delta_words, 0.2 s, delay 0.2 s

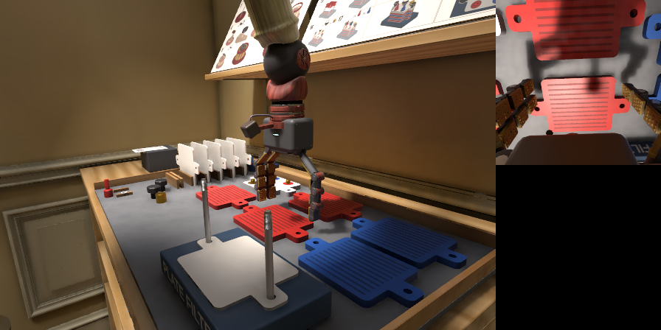R 69 222 558, -1 100 -1, 53 0 -85, 132. Camera 252, -1 23 97, 100 4 0

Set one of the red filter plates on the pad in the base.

R left 1 down 11 near 1 tipaway 0 close 22
